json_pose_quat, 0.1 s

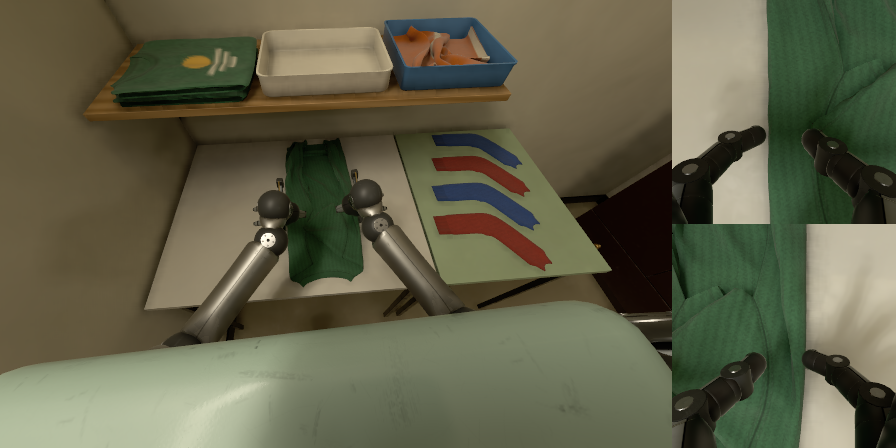R 563 -113 855, 47 1 -88, 9 -100 4, 28, tips 0 -23 145, 23 101 131, 0 22 147, -23 102 129. L 555 102 852, 47 1 -88, -5 -100 -4, 28, tips 0 24 145, 23 -103 129, 0 -22 147, -23 -102 130. Base. Head -6 59. Camera 121 -8 1497, 51 -6 -86, -11 -99 0
{"right": {"position": [0.563, -0.113, 0.855], "rotation": [0.009, 0.968, 0.049, 0.244], "gripper": 0.028, "thumb": [0.000, -0.023, 0.145], "index": [0.023, 0.101, 0.131], "middle": [0.000, 0.022, 0.147], "ring": [-0.023, 0.102, 0.129]}, "left": {"position": [0.555, 0.102, 0.852], "rotation": [0.015, -0.970, 0.029, -0.242], "gripper": 0.028, "thumb": [0.000, 0.024, 0.145], "index": [0.023, -0.103, 0.129], "middle": [0.000, -0.022, 0.147], "ring": [-0.023, -0.102, 0.130]}, "base": [0.000, 0.000, 0.000], "head": [-0.110, 1.026]}

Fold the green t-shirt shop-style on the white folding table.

{"right": {"position": [0.537, -0.107, 0.846], "rotation": [0.004, 0.970, 0.048, 0.240], "thumb": [0.000, -0.024, 0.145], "index": [0.023, 0.103, 0.129]}, "left": {"position": [0.529, 0.097, 0.842], "rotation": [0.012, -0.970, 0.032, -0.242], "ring": [-0.023, -0.102, 0.129]}}
